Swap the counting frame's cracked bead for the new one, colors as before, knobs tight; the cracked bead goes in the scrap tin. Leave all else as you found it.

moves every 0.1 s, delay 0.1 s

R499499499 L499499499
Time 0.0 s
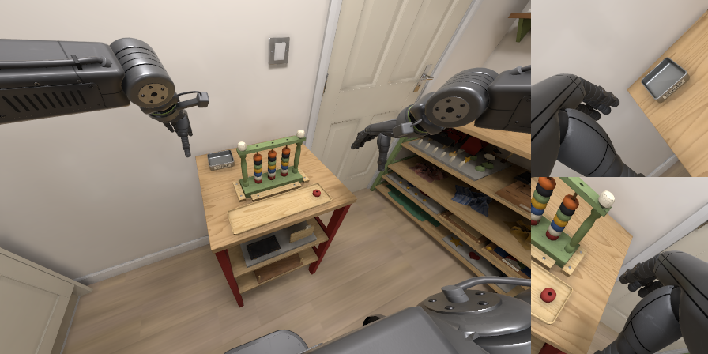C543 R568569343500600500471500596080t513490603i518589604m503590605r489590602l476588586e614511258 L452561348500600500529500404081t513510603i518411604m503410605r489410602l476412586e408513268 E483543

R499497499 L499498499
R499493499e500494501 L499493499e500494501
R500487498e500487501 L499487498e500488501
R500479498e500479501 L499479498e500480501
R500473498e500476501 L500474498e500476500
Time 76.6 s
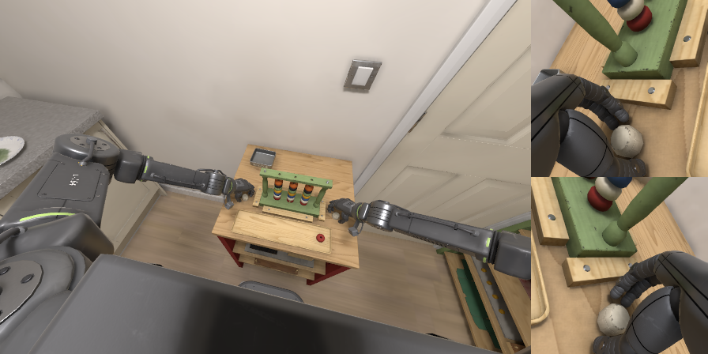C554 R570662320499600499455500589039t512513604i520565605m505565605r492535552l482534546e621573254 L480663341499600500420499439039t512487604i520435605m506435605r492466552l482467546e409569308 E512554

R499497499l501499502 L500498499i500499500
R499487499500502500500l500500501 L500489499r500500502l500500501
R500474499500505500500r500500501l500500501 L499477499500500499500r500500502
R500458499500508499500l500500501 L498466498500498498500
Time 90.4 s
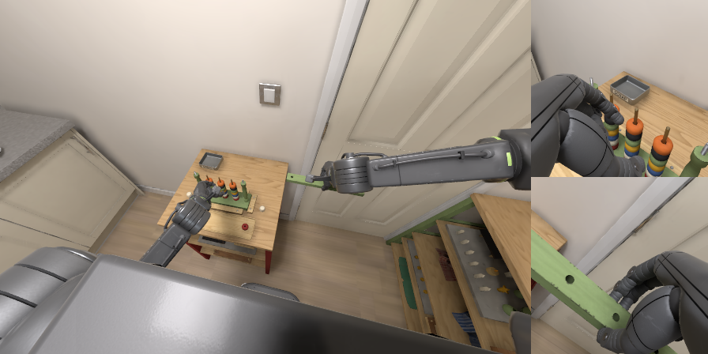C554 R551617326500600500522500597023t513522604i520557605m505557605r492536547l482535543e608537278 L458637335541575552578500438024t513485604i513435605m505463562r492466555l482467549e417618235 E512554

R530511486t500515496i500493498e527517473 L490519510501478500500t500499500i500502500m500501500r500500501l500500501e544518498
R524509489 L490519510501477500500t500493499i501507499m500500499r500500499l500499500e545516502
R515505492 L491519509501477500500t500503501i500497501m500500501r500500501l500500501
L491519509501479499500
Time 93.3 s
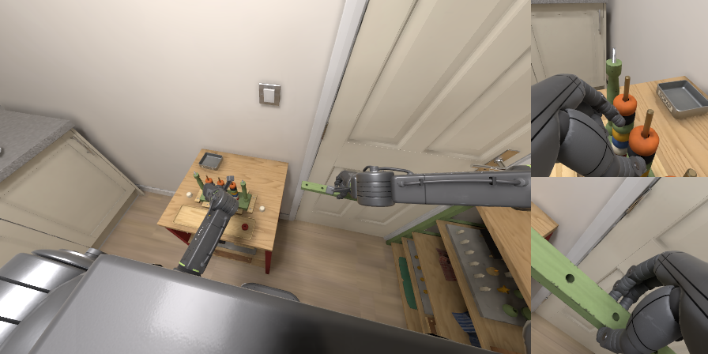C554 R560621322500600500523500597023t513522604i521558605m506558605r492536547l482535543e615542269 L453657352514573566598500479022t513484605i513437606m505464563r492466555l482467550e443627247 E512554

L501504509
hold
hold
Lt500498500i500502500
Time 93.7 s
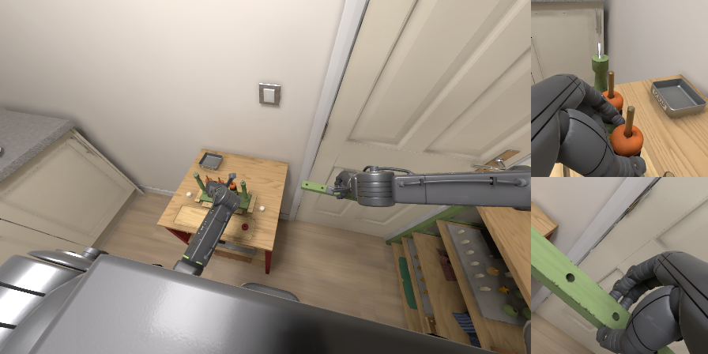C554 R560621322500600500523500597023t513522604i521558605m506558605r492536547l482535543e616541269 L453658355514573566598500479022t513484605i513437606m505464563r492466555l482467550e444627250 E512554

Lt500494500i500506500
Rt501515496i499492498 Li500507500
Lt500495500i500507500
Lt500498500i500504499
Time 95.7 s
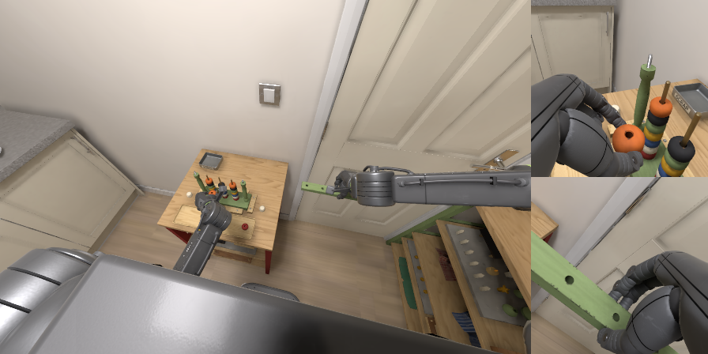C554 R560621322500600500523500597023t512521604i521557605m506557605r492536547l482535543e616541270 L447658337514573567598501480014t513479604i513442605m505462553r492465548l482466544e436624233 E512554

L487562486t500488497r499499499l500499499e490497498
L488560486e498499500
L490553488
R500499498 L494542492
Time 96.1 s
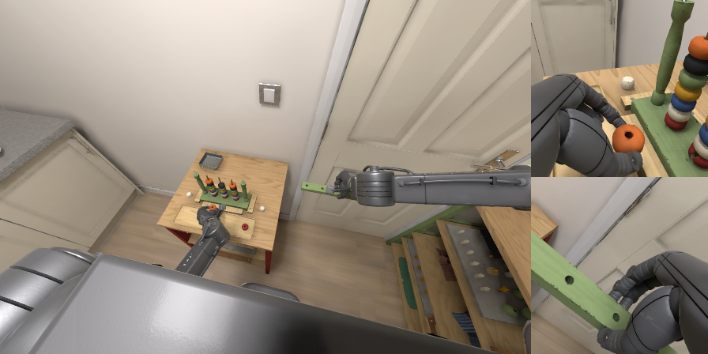C554 R560621322500600500523500597023t512521604i521557605m506557605r492536547l482535543e616542269 L443680333514573567598501480014t513479604i513442605m505462553r491464547l482465543e434624233 E512554

L498532496
L500526498
L500518499
hold
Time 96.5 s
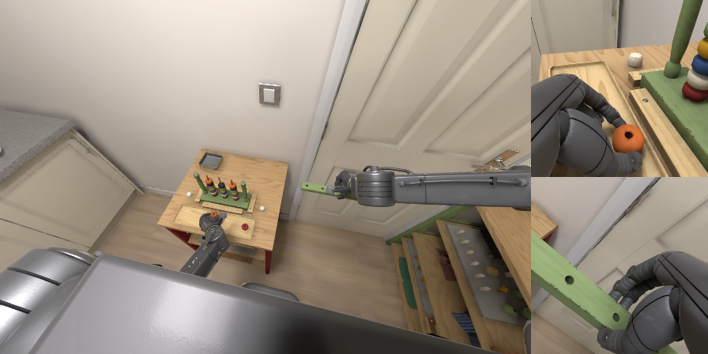C554 R560621322500600500523500597023t512521604i521557605m506557605r492536547l482535543e616542269 L443690332514573567598501480014t512479604i513442605m505462553r491464547l482465543e436625235 E512554

hold
hold
Lt502489498i501512497l500499500
Lt501495499i501506499
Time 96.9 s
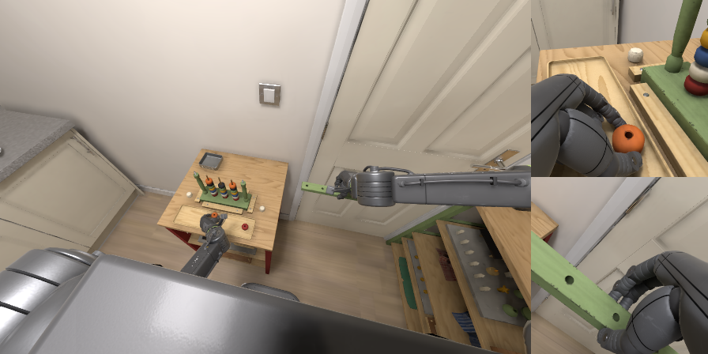C554 R560621322500600500523500597023t512521604i521557605m506557605r492536547l482535543e616542269 L442691332514573567598500480014t513479604i513442605m505462553r491464547l482465543e436625236 E512554

Lt499500500i501500500l500501500
Lt499501500i500499500l500501500
Lt500501500i500498500
Lt500502500i500498500
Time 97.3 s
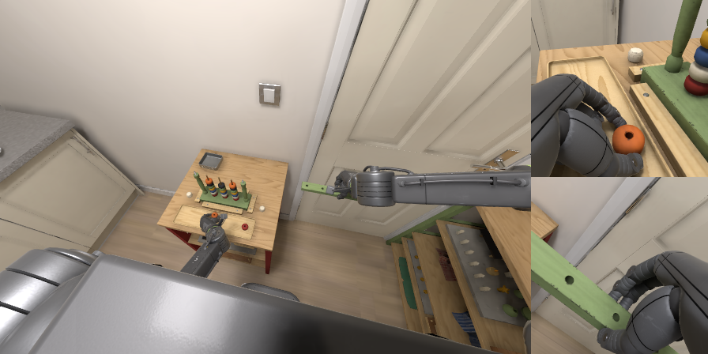C554 R560621322500600500523500597023t512521604i521557605m506557605r492536547l482535543e616541269 L442691332514573567598500480017t512481604i513440606m505462553r491464547l481466543e436625236 E512554

Lt500503500i500497500
Rt502515496 Li500497500
Lt500502500m500501504r500500503l500500502
Lm500500505r500501503l501501503
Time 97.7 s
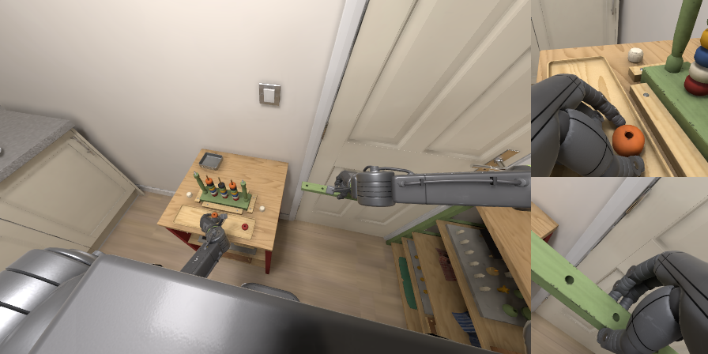C554 R560621322500600500523500597023t513521604i521557605m506557605r492536547l482535543e616541269 L442691332514573567598500480021t512484604i513437606m505463553r491464548l481466543e436625236 E512554

Li499499500m500500505r500502506l501501505
L500493499m500500505r500500503
L500481499t500501500m500500504r500500503l500500503
L502467503m500501504r500500502e487497495
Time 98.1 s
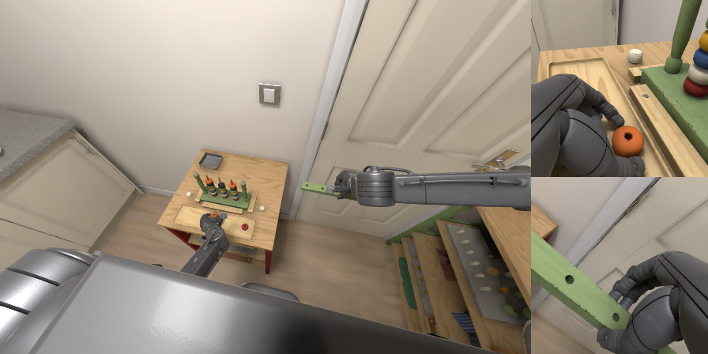C554 R560621322500600500523500597023t513521604i521557605m506557605r492536547l482535543e616541269 L443688332514573567598500480022t512484604i512436606m505463560r491465553l482467548e436625235 E512554

L506456510m500500502e487498500
L512449517l501500501e493500507
L516447523r500500501
L518450527
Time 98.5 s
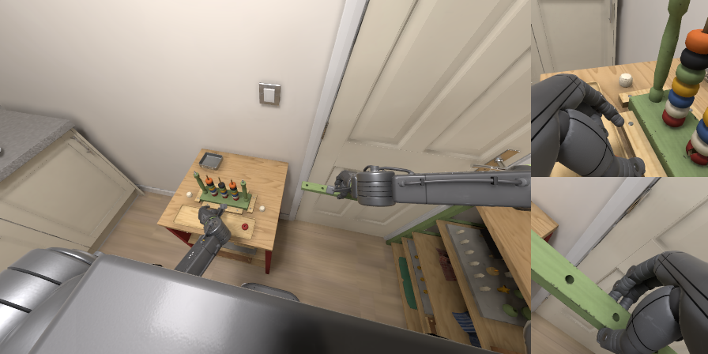C554 R561621322500600500523500597023t513521604i521557605m506557605r492536547l482535543e616541269 L446671337514573567598500480023t512485604i512436606m505463562r491466554l482467549e433624236 E512554

L518457530e505503528
L515471530e504503532
L510488529
L506500526
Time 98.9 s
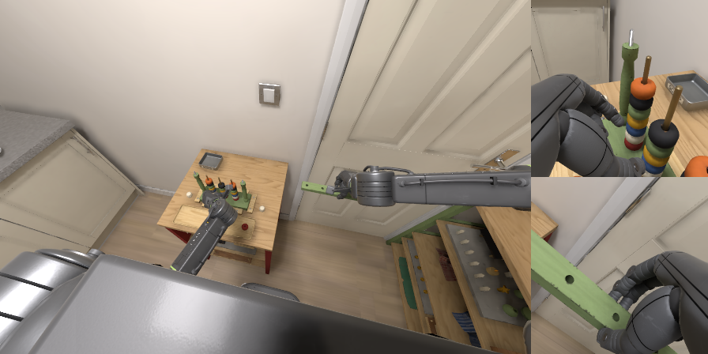C554 R560621322500600500523500597023t513521604i521557605m506557605r492536547l482535543e616541269 L452660348513573567598501480023t512485604i512436606m505463562r491466555l482467550e436625246 E512554

L505505523
L503505516
L502503508
hold
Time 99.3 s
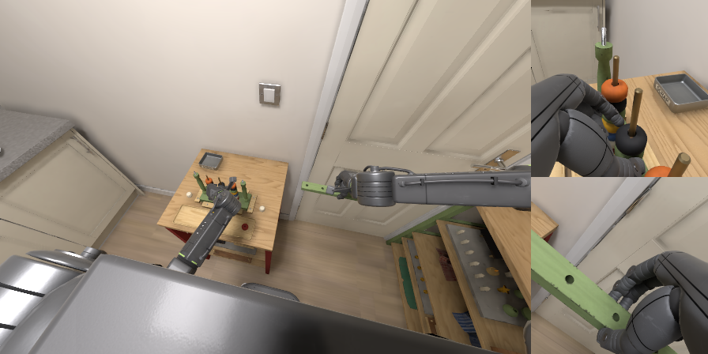C554 R560621322500600500523500597023t513521604i521557605m506557605r492536547l482535543e616541269 L453662355514573567598500480023t512485604i512436606m505463562r491466555l482467550e438626252 E512554

hold
L499499499
Lt500499500i500502500
Lt500495500i500506500
hold
Lt500495500i500506500
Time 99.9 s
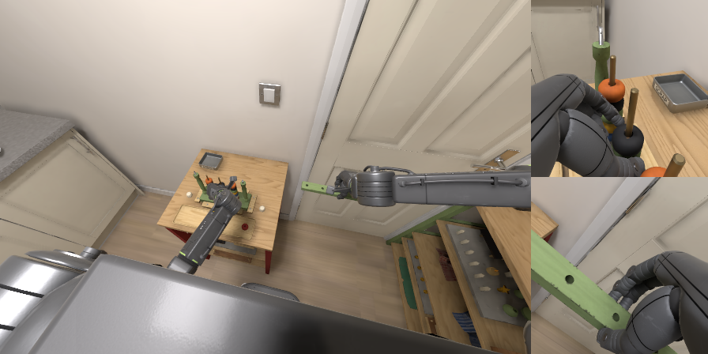C554 R560621322500600500523500597023t513521604i521557605m506557605r492536547l482535543e616541269 L453662355514573567598500480019t512483604i512439606m505463562r491466555l482467550e439626252 E512554

Lt500496500i500501500
Lt500499500
Lt501497499i501507498
Lt501492498i502513497m500500498r500500498l500500499
Lt501489497i502515496m500500497l500500498
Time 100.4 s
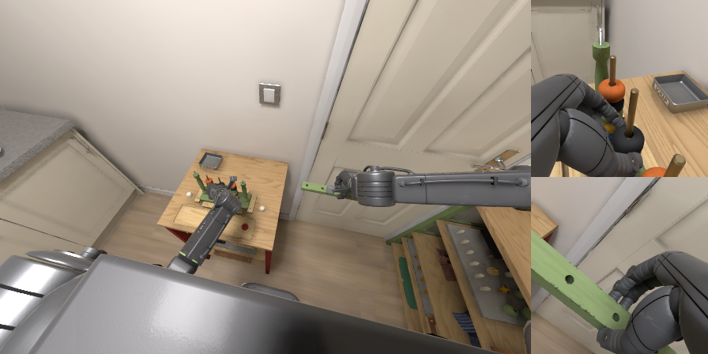C554 R560621322500600500523500597023t513521604i521557605m506557605r492536547l482535543e616541269 L453662355514573567598500480015t512480604i513441605m505463562r491466555l482467550e439626252 E512554

L500495499r500500498
L500487499m500500497r500500498l501500498
L500476499r500500498l501500498
L500465499m500500497r500500498e496499503
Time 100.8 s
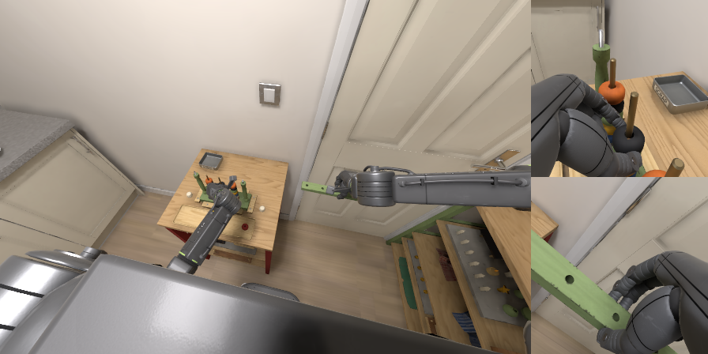C554 R560621322500600500523500597023t513521604i521557605m506557605r492536547l482535543e616541269 L453660355514573567598500480014t512479604i513442605m505463558r492466552l482467547e439626252 E512554

L500459499r500500498l500500498e495498505
L500456499
L498463488m500500498r500500498l500500498e502501493
L494476472500501500500e504502473
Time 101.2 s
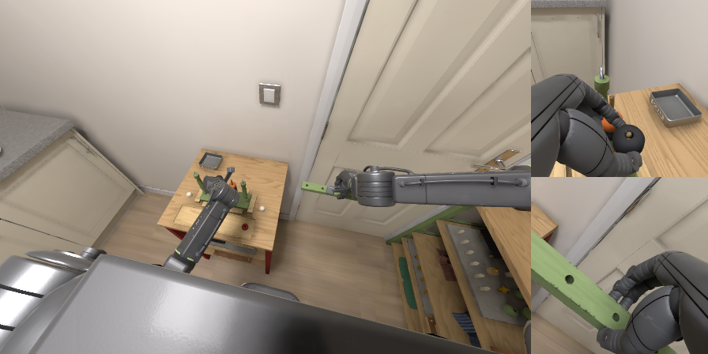C554 R560621322500600500523500597023t513521604i521557605m506557605r492536547l482535543e616541269 L453646355514573567598500480014t512479604i513442605m505463556r492466550l482467545e437626252 E512554

L487497460
L480519458500500500500t501488497i501512497m500499498r500499498l500499499
L475539466
L471552477e482493472
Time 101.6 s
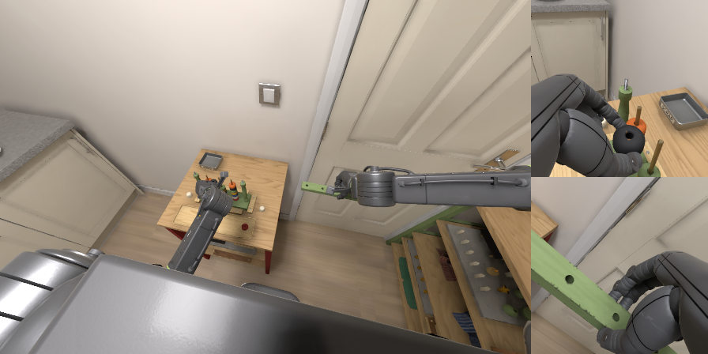C554 R560621322500600500523500597023t513521604i521557605m506557605r492536547l482535543e615541269 L448646342515573567598500479014t512480604i512443605m505463554r492465548l482466544e434625237 E512554

L469558486e483493483
L469560490e486495491
L470559490e491496496
L471558490e494498500
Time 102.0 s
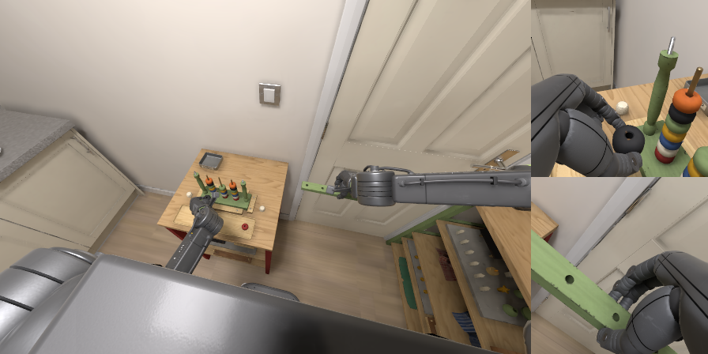C554 R560621322500600500523500597023t513521604i521557605m506557605r492536547l482535543e616541269 L438667337514573567598500479015t512480604i512442605m505462553r492465547l482466543e429623233 E512554

L477552491
L485544493
L493534496
L497527498
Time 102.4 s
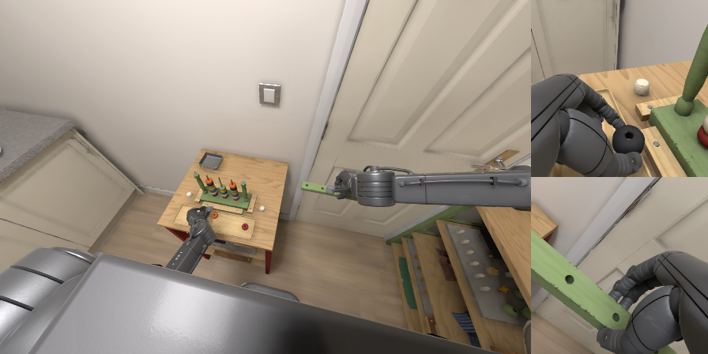C554 R560621322500600500523500597023t513521604i521557605m506557605r492536547l482535543e616541269 L431685335514573567598500479015t512480604i512442605m505462553r492465547l482466543e430623235 E512554

L499518499
hold
hold
L500500499
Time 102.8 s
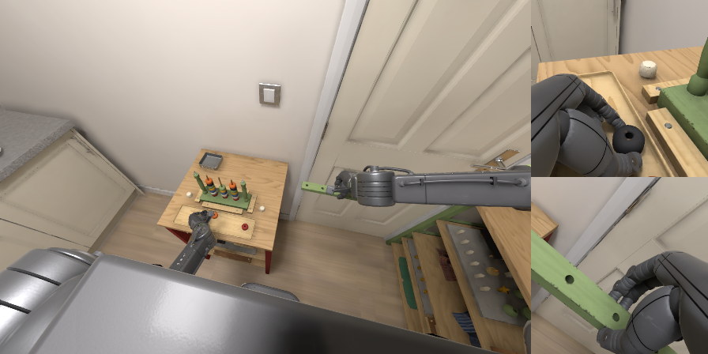C554 R560621322500600500523500597023t513521604i521557605m506557605r492536547l482535543e616541269 L430691335514573567598500479015t512480604i512442605m505462553r492465547l482466543e432624236 E512554

hold
Rt503515497i498492498m499492497
hold
Lt501492498i502509498r500499500l500499500
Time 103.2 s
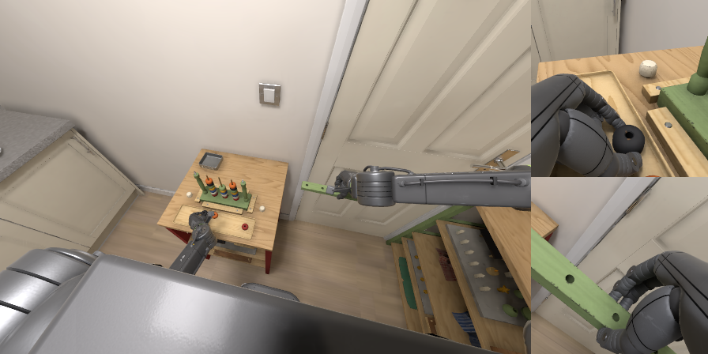C554 R560621322500600500523500597023t514521605i520557605m505557605r492536547l482535543e616541269 L430691335514573567598500479015t512479604i512442605m505462553r492465547l482466543e432624236 E512554

Lt500498500i500503500r500499500l500499500
Rt500515496 Lt500501500i500499500r500501500l500501500
Lt500501500i500499500r500501500l500501500
Lt500502500i500498500
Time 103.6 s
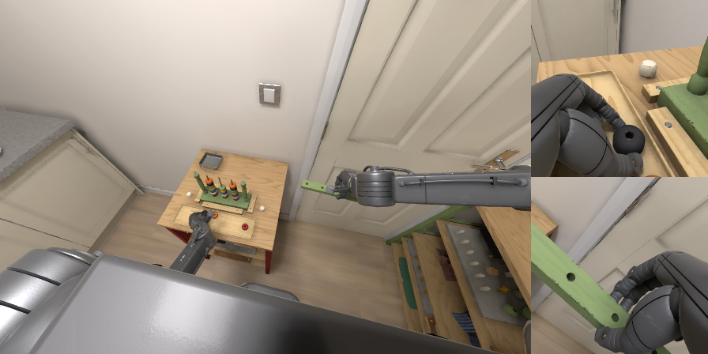C554 R560621322500600500523500597023t514521605i519557605m505557605r492536547l482535543e616541269 L430691335514573567598500479017t512481604i512441605m505462553r492465548l482466543e432624236 E512554

Lt500502500i500498500
Lt500503500i500497500
Lt500502500i500497500m500501503r500500502l500500501
Lm500501506r500501505l501501504
Rt499515496m500494498 Lt500501500m500502506
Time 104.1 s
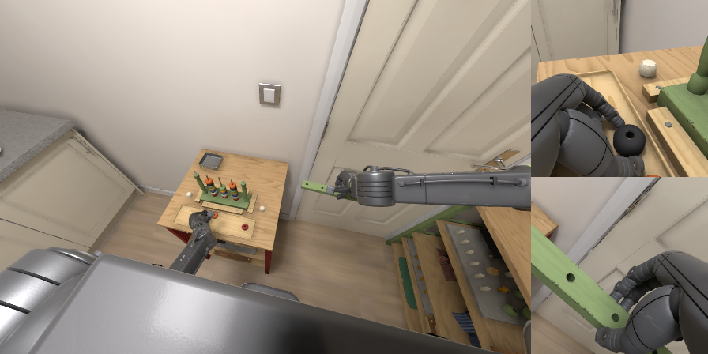C554 R560621322500600500523500597023t514521605i519557605m505557605r492536547l482535543e616541269 L430691335514573567598500479021t512484604i512437605m505463554r492466549l481466544e432624236 E512554

L500497499m500500505
L500486500m500500504r500500502
L502474501r500500502l500500501e491497493
L512463505l500500501e494498495
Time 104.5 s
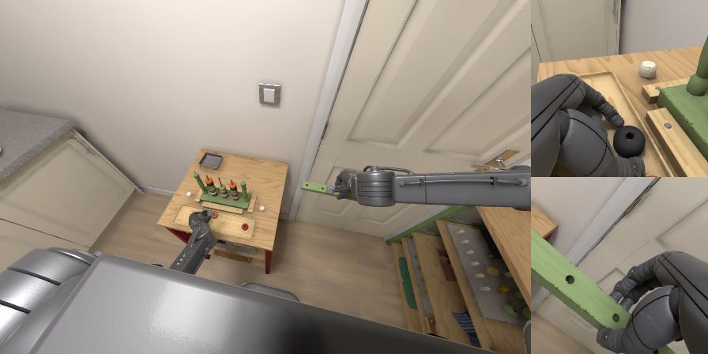C554 R560621322500600500523500597023t512521605i519557605m505557605r492536547l482535543e616541269 L430688335514573567598500479022t512484604i512437605m505464561r492467553l482467547e431623235 E512554

L525457510r500500502l500500501
L536456516l500500501e510504508
L542458520l500500501e508504519
L542463523l500500502e510505526
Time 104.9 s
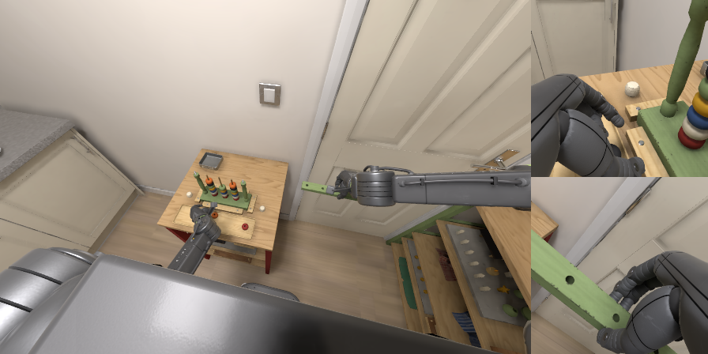C554 R561621322500600500523500597023t512521605i519557605m505557605r492536547l482535543e616541270 L439674339514573566598500479022t512485604i512437605m505464562r492467555l482467549e433624237 E512554

L537471525
R499499499 L525485526
L515496526
L508504525
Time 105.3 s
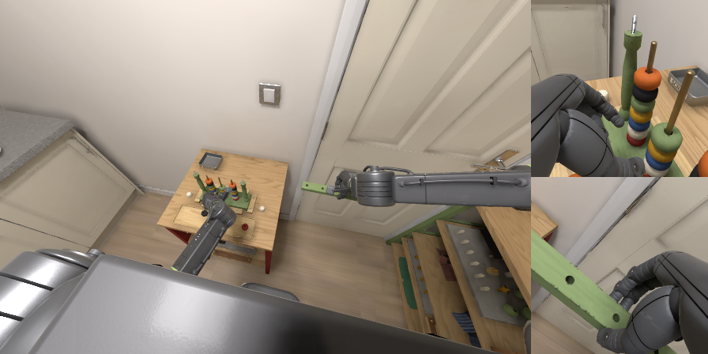C554 R560621322500600500523500597023t512521605i519557605m505557605r492536547l482535543e616541269 L451665348514573566598500479022t512485604i512437605m505464562r492467555l482467550e438626246 E512554

L505506521e502499525
L502504513
hold
hold
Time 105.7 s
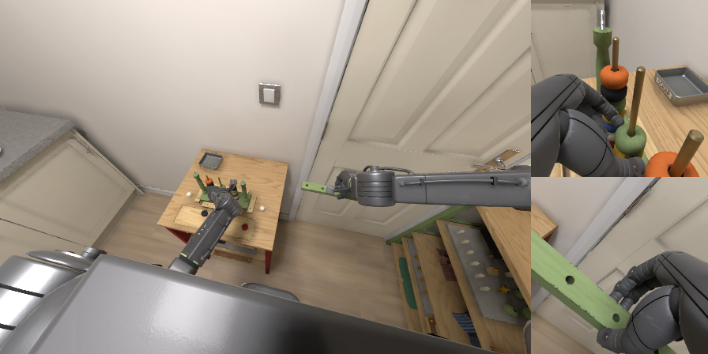C554 R560621322500600500523500597023t512521605i519557605m505557605r492536547l482535543e616541269 L453667355514573567598500479022t512485604i512437605m505464562r492467555l482467550e438626252 E512554

hold
Lt500497500i500504500
Lt500495500i500506500
hold
